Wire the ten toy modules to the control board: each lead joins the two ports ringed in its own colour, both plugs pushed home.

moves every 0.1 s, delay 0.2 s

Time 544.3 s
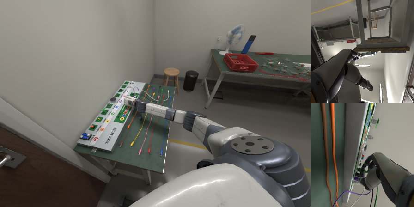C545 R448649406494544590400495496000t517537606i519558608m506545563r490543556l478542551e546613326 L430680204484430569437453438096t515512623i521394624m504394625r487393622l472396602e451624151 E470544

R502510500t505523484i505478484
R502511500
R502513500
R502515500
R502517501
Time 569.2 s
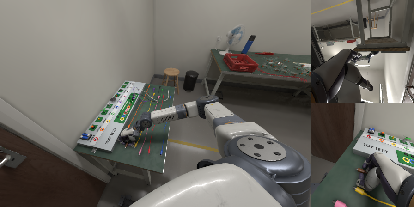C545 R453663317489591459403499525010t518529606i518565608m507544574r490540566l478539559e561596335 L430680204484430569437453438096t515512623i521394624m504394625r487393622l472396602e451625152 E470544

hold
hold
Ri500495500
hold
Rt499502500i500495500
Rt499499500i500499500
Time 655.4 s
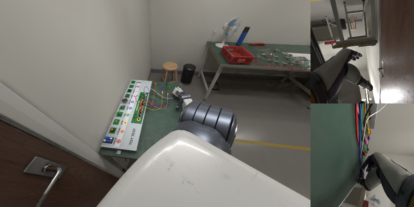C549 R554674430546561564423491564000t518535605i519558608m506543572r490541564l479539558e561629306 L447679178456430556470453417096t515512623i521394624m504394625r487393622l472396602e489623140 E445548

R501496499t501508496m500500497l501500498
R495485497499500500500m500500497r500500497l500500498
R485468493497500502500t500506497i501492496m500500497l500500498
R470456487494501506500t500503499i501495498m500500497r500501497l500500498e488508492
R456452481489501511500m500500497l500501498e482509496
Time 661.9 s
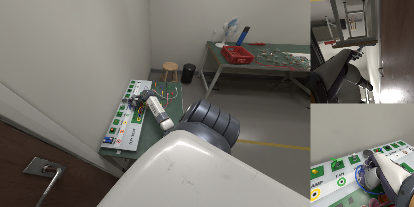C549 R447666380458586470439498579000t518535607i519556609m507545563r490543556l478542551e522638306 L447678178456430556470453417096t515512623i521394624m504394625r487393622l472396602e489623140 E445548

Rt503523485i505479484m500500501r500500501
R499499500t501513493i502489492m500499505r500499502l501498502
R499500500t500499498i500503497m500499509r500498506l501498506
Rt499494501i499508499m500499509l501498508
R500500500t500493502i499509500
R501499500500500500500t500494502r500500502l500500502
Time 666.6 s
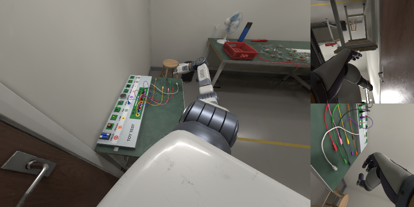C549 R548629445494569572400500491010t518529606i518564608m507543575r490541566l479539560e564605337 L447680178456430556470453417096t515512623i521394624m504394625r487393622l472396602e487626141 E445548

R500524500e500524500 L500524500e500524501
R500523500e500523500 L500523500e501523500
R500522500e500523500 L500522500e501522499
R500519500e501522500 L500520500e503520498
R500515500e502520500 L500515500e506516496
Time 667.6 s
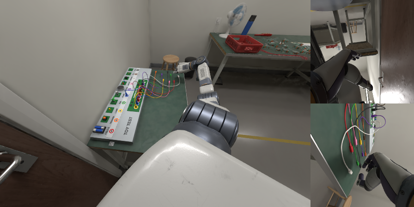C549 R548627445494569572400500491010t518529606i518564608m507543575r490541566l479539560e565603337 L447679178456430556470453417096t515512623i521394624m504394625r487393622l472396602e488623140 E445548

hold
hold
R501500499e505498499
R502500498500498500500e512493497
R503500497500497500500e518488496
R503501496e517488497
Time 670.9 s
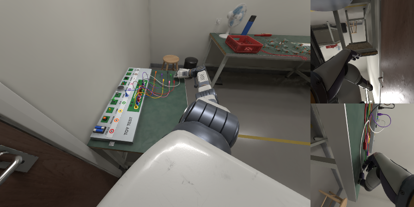C549 R549640449485561578401492488001t517534606i519556607m506543573r490541565l479539559e563601340 L447679178456430556470453417096t515512623i521394624m504394625r487393622l472396602e488623140 E445548

R500497499t501509496m500500497r500500497
R495485499499501501500m500500497r500500497l500500498
R486468498497502502500t501506497i501493497m500500497r500500497l500500498
R472455496492504503500t501504498i501496498m500500497l500500498
R457451493484508506500m500500497r500501497l500501498
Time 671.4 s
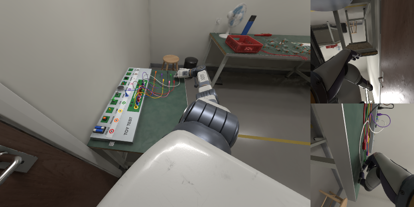C549 R548636449485562577401491488001t517534606i518556608m507543568r490541560l479540555e565601338 L447679178456430556470453417096t515512623i521394624m504394625r487393622l472396602e488623140 E445548

R444454492477513509500e508485506
R436462491472515511500i501495498m500501498l500501499e502479512
R432470490469517512500t500505497i501494497r499501499l500501499
R431477489468517512500t500506497i501493497m500501499
R429483489468517512500t501507497i501492496m500501499r499501499
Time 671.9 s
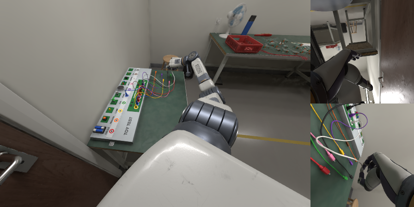C549 R524616445488582555403479511001t517534606i519556608m507544564r490541557l478541552e567594341 L447679178456430556470453417096t515512623i521394624m504394625r487393622l472396602e488623140 E445548

R429488488468518512500t501508496i501492495r500501499
R429493489468518513500t501509495i502491494
R430498489468518513500
R429504489468517512500
R429508488468517512500t501508496i502492495
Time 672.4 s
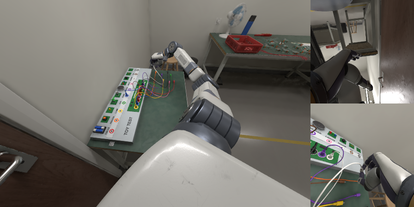C549 R493610439481597516415476547001t517534606i518556608m507545563r490543556l478542551e557587350 L447679178456430556470453417096t515512623i521394624m504394625r487393622l472396602e488623140 E445548

R434514489471516511500t501505498i501495497
R442522490475514509500t500503498i500496498
R456527493482510507500
R472527495
R486522498497502501500m500500501r500500501
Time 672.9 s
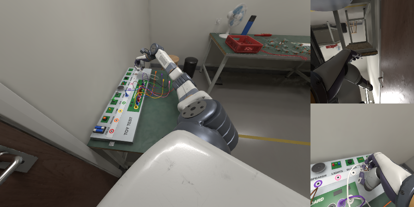C549 R458617431461588473436495577001t517534606i519556608m507545563r490543556l478542551e529591355 L447679178456430556470453417096t515512623i521394624m504394625r487393622l472396602e488623140 E445548

R495514499500501500500
R499507500
Rt501504498i501494497
hold
hold
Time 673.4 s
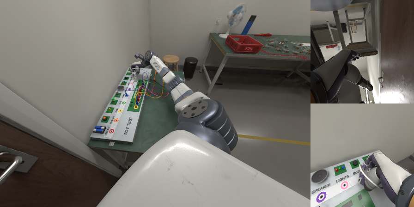C549 R452624431458586470439497579001t517534606i519556608m507545564r490543557l478542551e526593354 L447679178456430556470453417096t515512623i521394624m504394625r487393622l472396602e488623140 E445548

hold
hold
hold
R501503500t501505498
R501506500t501508496i502491495
R500508500t501509496r500500499
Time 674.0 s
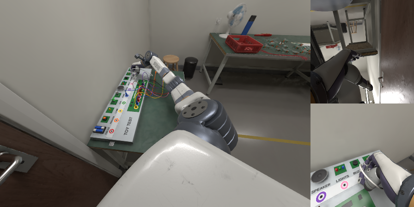C549 R452625430458586470439497579002t517534606i519556608m507545564r490543557l478542551e526594354 L447679178456430556470453417096t515512623i521394624m504394625r487393622l472396602e488623140 E445548

R500508500m500500499
R500508500i501491495
R500508500
R500506500
R501505500
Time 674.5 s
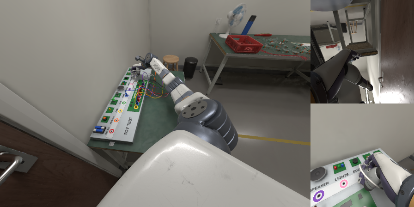C549 R452629430458586470439497579001t517534606i519556608m507545563r490543556l478542551e525595354 L447679178456430556470453417096t515512623i521394624m504394625r487393622l472396602e488623140 E445548

R502504501
R502505501
Rt501511494i502489493
R501504500t502513493i503487492
Rt502515492i503485491
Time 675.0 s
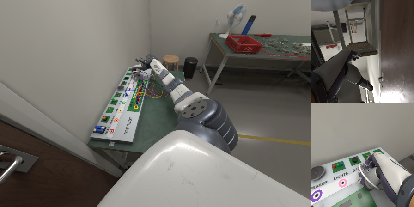C549 R453630431457586470439497579001t517534606i518556608m507545563r490543556l478542551e525595354 L447679178456430556470453417096t515512623i521394624m504394625r487393622l472396602e488623140 E445548

Rt502517491i504484490
Rt502518489i504482488
Rt503523485i505478484
R501505500t503524484i505477483
R501507499
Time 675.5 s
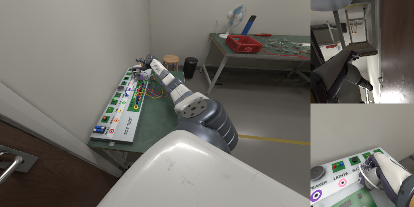C549 R453630431457586471439497579001t518534606i519556608m507545563r490543556l478542551e525595354 L447679178456430556470453417096t515512623i521394624m504394625r487393622l472396602e488623140 E445548

R501508499i505477482
R501510499
R501511499
R501513498
R501512498
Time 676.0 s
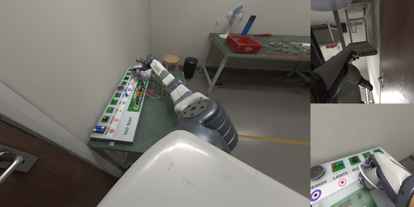C549 R453631431457585471439496579001t518535606i519556609m507545563r490543556l478542551e525596354 L447679178456430556470453417096t515512623i521394624m504394625r487393622l472396602e488623141 E445548

R501513498
R501515498
R500516498
R500516497499499498500
hold
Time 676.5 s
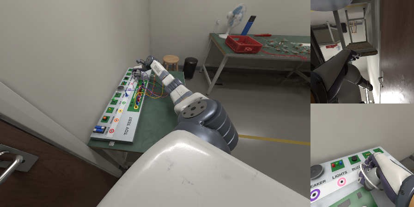C548 R453632432456585471439496579001t518535606i519556608m507545563r490543556l478542551e524596354 L447679179456430556470453417096t515512623i521394624m504394625r487393622l472396602e488623141 E445548

hold
R500510498
R499504499
R499500499
R499497499
R499497499
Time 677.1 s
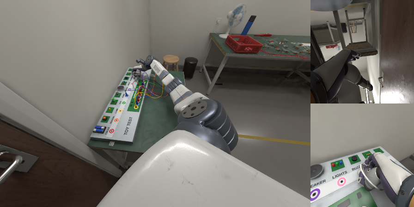C549 R453632431458586470439497579001t518535606i519556609m507545563r490543556l478542551e524595354 L447679178456430556470453417096t515512623i521394624m504394625r487393622l472396602e488623140 E445548

hold
Rt503525483i505476481
hold
hold
Rt503522485i505478483m500500501
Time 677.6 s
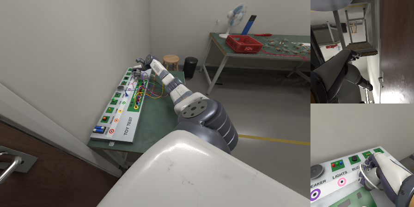C549 R453632431458586470439498579001t518535607i519556609m507545563r490543556l478542551e525595353 L447679178456430556470453417096t515512623i521394624m504394625r487393622l472396602e488623140 E445548

R499499500t501513492i502489491m500499505r500499502l500500502
R499500500t500500498i500503497m500500506r500498507l501497505
Rt500494501i498508499m500498508r500498509l501498505
R499499500t500493502i496510500m500499507r500499506l500499503
R500498500t500493502r500500502l500500502
R502496501t500498499i499502500r500500502l500500502
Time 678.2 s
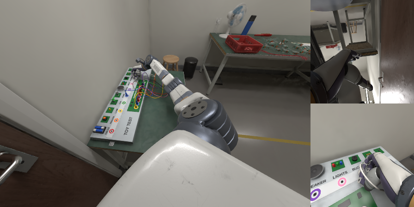C549 R453632431458586470439497579006t517532607i519561607m507543571r490540564l479539556e524595354 L447679178456430556470453417096t515512623i521394624m504394625r487393622l472396602e488623140 E445548

R505491502t500501499i500499500
R514476504500501500500t500502499r500500501l500500502
R526461505500503499500
R542451504501507496500
R554451500502512493500
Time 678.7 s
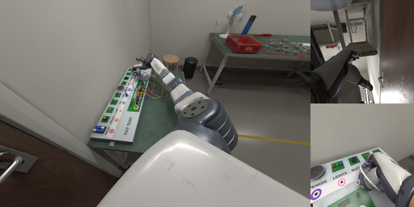C549 R456626432458586471439497579010t517529607i517565608m507543574r490540566l478539559e529593354 L447679178456430556470453417096t515512623i521394624m504394625r487393622l472396602e489623140 E445548

R563459497502516491500
R568468494502518489500
R569479493502519489500e557486485
R567487492502519489500e543501481
R568498493502519489500e533513478
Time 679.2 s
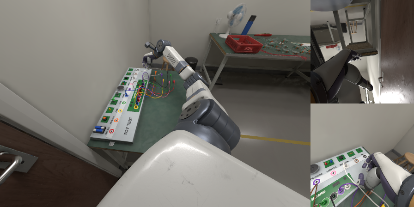C549 R484606431465592483459502591010t517529606i517565608m507543574r490540566l478539559e558585351 L447679178456430556470453417096t515512623i521394624m504394625r487393622l472396602e488623140 E445548

R572507493502520488500e529519475
R573519492502521487500
R571528492502520488500
R561538493502517489500
R551544494501514491500
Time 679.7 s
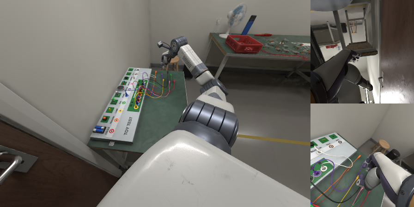C549 R515606428478597495488502599010t517529606i517565608m507543574r490540566l478539559e569591341 L447679178456430556470453417096t515512623i521394624m504394625r487393622l472396602e489623140 E445548

R536544496500509494500
R523538498500505497500
R511526499
R504515499
R501506499
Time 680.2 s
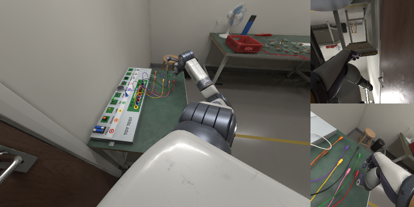C549 R538626426489599501509500600010t517529606i517565608m507543574r490540566l478539559e574604329 L447679178456430556470453417096t515512623i521394624m504394625r487393622l472396602e488623140 E445548

hold
hold
hold
hold
R494507501499502495500
R489515502499503490500
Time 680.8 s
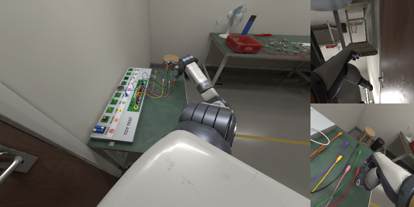C549 R538628425490599501509500600010t517529606i517565608m507543574r490540566l478539559e574604328 L447679178456430556470453417096t515512623i521394624m504394625r487393622l472396602e489623140 E445548

R483526503498505486500e493490515
R482531503498505485500
R488525502499504489500
R495515501
R498506500
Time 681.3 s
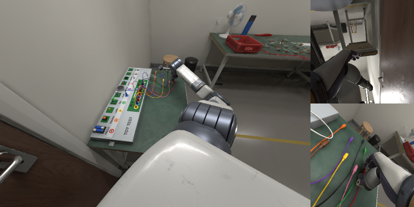C549 R532639426509600498516500599010t517529606i517565608m507543574r490540566l478539559e571601334 L447678178456430556470453417096t515512623i521394624m504394625r487393622l472396602e489623140 E445548

R495502501
R489500502
R486499503500499500500
R488492502500497500500
R494485502501493499500
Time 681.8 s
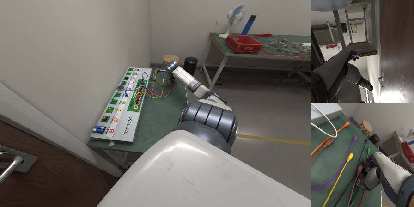C549 R529640427510599498516500599010t517529606i517565608m507543574r490540566l478539559e568601336 L447678178456430556470453417096t515512623i521394624m504394625r487393622l472396602e489623140 E445548

R502481503502479498500
R508483503502465497500
R512486503503457496500
R512489504503456496500
R511491504504456496500
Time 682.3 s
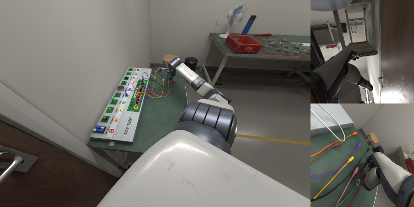C549 R529634429513599504483498599010t517529606i517565608m507543574r490540566l478539559e572598335 L447679178456430556470453417096t515512623i521394624m504394625r487393622l472396602e489623140 E445548

R511492504504455496500
R511494503504455496500
R510494503503456496500
R509495503503459496500
R507495503503464497500
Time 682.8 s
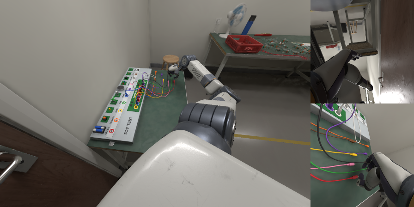C549 R535629431510597520417497556010t517529606i517565608m507543574r490540566l478539559e578592334 L447678178456430556470453417096t515512623i521394624m504394625r487393622l472396602e489623140 E445548

R506497502503471497500
R505498501502479498500
R504500501501488499500
R502502500500495499500
R501502500
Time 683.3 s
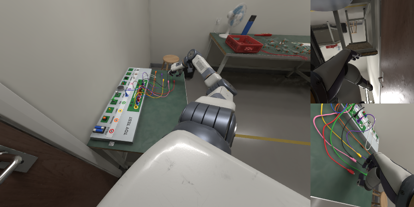C549 R538628432503596527401499515010t517529606i517565608m507543574r490540566l478539559e574587339 L447679178456430556470453417096t515512623i521394624m504394625r487393622l472396602e489623140 E445548

hold
hold
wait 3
R501500500500499500500e503493500
Re506487501
R502499500500498500500e508481501
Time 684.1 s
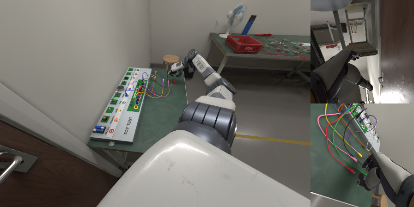C549 R538628432504596527401500514010t517529606i517565608m507543574r490540566l478539559e574587340 L447679178456430556470453417096t515512623i521394624m504394625r487393622l472396602e489623140 E445548

Re508478502
R499500500500498500500e506476504 L500500500
R497501500e504479504
Re502485504
hold
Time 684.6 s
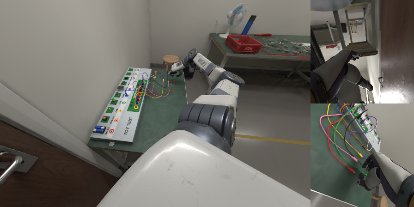C549 R538629432503596527401500511010t517529606i517565608m507543574r490540566l478539559e578576341 L447679178456430556470453417096t515512623i521394624m504394625r487393622l472396602e488623140 E445548

R500500500
hold
hold
R499504499504500500500
R499507498509500501500
R500511496518501501500
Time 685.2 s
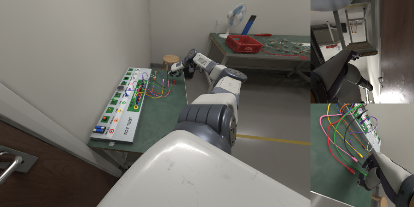C549 R538629432503596528401500511010t517529606i517565608m507543574r490540566l478539559e578575341 L447679178456430556470453417096t515512623i521394624m504394625r487393622l472396602e488623140 E445548

R501511495526501501500
R501512493534501501500
R500512492537501502500e516548448
R500517493530501502500
R500522496519501501500
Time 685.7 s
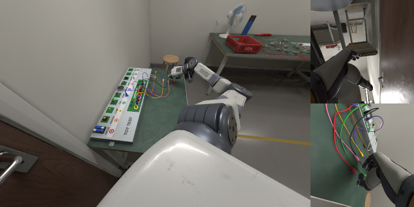C549 R538633431503578562401495511010t517529606i517565608m507543574r490540566l478539559e587594322 L447679178456430556470453417096t515512623i521394624m504394625r487393622l472396602e488623140 E445548

R499519499509501500500
R499511500
R500503500
hold
R500502500
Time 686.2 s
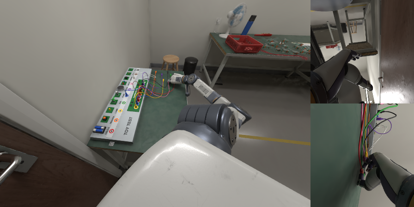C549 R537639431503561579401491511010t517529606i517565608m507543574r490540566l478539559e585603315 L447679178456430556470453417096t515512623i521394624m504394625r487393622l472396602e489623140 E445548

hold
Rt502499500
Rt501503500i500495500
hold
Rt501504501i501495500
Rt501503500i501494499
Rt501503500
Rt501499500i501494500
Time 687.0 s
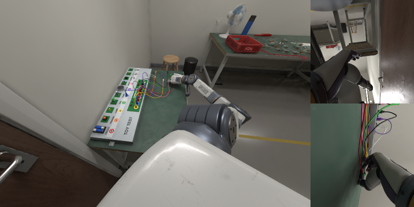C549 R537639431503561579401491511005t517532607i518561609m507543574r490540566l478539559e585603315 L447679178456430556470453417096t515512623i521394624m504394625r487393622l472396602e489623140 E445548

Rt501497500i501494500
Rt501501499i501497498
Rt500507497i501494495m500500498r500500498l501500498
Rt501510496i502491494m500500497r500500497
Rt501509496m500500497r500500497l501501497
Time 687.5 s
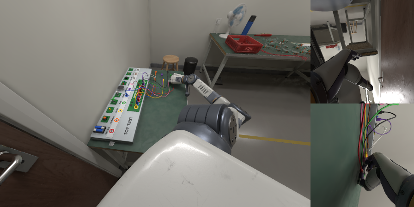C549 R537639431503561579401491511002t518533606i519557609m507543574r490540566l478539559e586603315 L447679178456430556470453417096t515512623i521394624m504394625r487393622l472396602e489623140 E445548

Ri502490495m500500497r500500497
Rm500500497r500500497l500500498
Rm500500497r500500497l500500498
Rm500500497r500500497l500500498
hold
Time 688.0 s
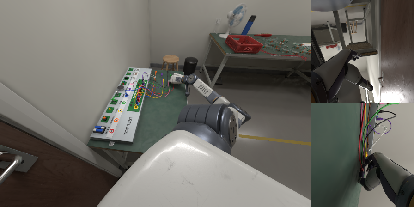C549 R537639431503561579401491511000t518536606i520557608m507544569r490540561l479540555e585603315 L447679178456430556470453417096t515512623i521394624m504394625r487393622l472396602e489623140 E445548

R501502499m500500497r500501497l500501498 L500499500
R501499499e500495499 L500495500e499495500
R501492499e500489500 L500489500e499489500
R501483499t501508496m500501498r499501499l500501498e500481500 L500481500e500481500
R500475500e501477500 L500476500e502476499
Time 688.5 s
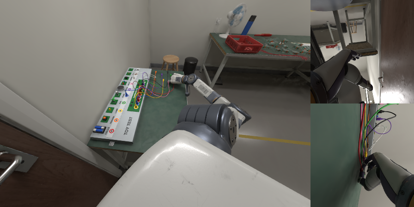C549 R537640431503561579401491511000t518535606i520557608m507544565r491541558l478541552e586602315 L447678178456430556470453417096t515512623i521394624m504394625r487393622l472396602e489622140 E445548

R500470500e501474501 L500471500e505472498
R500471500t500509496r500501499e501474501 L500472500e504473498
R500474500e501475501 L500474500e502475499
R500477500e500476500 L500477500e500477500
R500478500e500477500 L500478500e499477500
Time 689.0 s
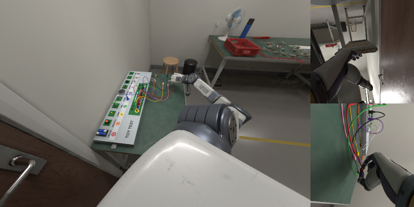C549 R538638430503561579401491511000t518535606i520557608m507545563r490542556l478542551e586601315 L447677178456430556470453417096t515512623i521394624m504394625r487393622l472396602e490620139 E445548

R500478500e500477500 L500478500e499478500
R500478500e499478500 L500478500e499478500
R500477500e499478500 L500478500e500478501
R500478500e499477500 L500478500e499478501
R500478500e500477500 L500477500e499477501
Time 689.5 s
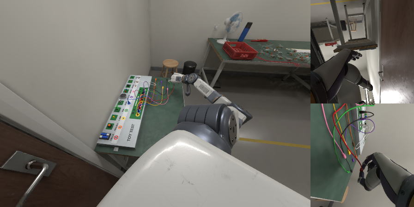C549 R538638430503561579401491511000t518535606i520557608m507545563r490542556l478542551e586601315 L447677178456430556470453417096t515512623i521394624m504394625r487393622l472396602e490621139 E445548

R500479500e499477500 L500478500e498477501
R500482500e498479500 L500482500e495481503
R500489500e498486500 L500489500e495488503
Re499494500
hold
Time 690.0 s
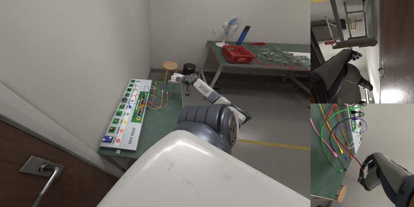C549 R537640430503561579401491511000t518535606i520557608m507545563r490542556l478542551e585603315 L447678178456430556470453417096t515512623i521394624m504394625r487393622l472396602e488622140 E445548

hold
hold
L500500500
R499499500
R498498498
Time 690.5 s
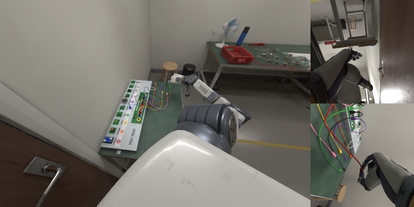C549 R538640430503561579401491511000t518535606i520557608m507545563r490542556l478542551e585603315 L447679178456430556470453417096t515512623i521394624m504394625r487393622l472396602e488623140 E445548

R495497495
R486496483497501502500
R475496470492503504500
R464497456487505507500
R456499448483507509500
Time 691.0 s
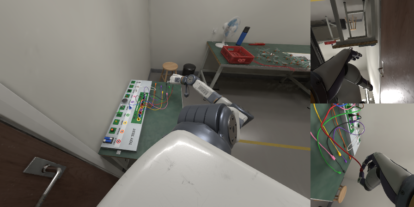C549 R534639426503563577401490512000t518535606i520557608m507545563r490542556l478542551e587602314 L447679178456430556470453417096t515512623i521394624m504394625r487393622l472396602e488623140 E445548

R452501444480508510500
R452501445479509510500
R453501446479509511500e485529486
R454502445479508511500e482530487
R454502445479508511500
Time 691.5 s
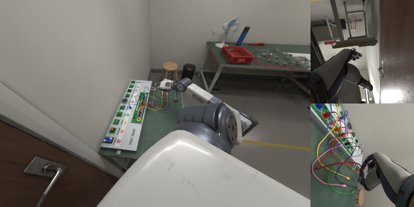C549 R510640398500585553407481530000t518535606i520557608m507545563r490542556l478542551e587607306 L447679178456430556470453417096t515512623i521394624m504394625r487393622l472396602e488623140 E445548

R454502445479508510500
R454503446480508510500
R454504446480508510500
R453505445480508511500
R454505446480508510500e466530482
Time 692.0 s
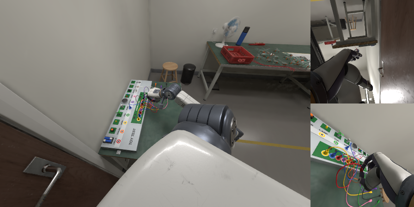C549 R487641370489597523416478549000t518535606i520557608m507545563r490542556l478542551e576621301 L447679178456430556470453417096t515512623i521394624m504394625r487393622l472396602e488623140 E445548

R454506445479508510500e463529477
R454507445479508510500e461528473
R454509445480508510500
R454510446480508510500
R454511446480508510500e470515468
